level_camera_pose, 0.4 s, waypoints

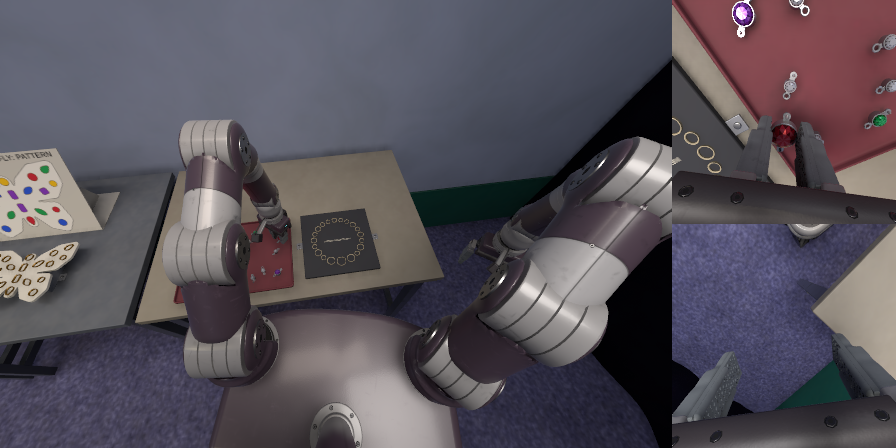R 417 649 284, 0 100 0, -87 0 49, 94. L -195 729 429, 0 100 0, -85 0 52, 27. Base. Camera 787, 0 83 55, 100 0 0
R604662321500600500413500549094 L451682357500600500415500552027 B500500500

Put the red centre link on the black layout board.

L479682347500600499448500585022
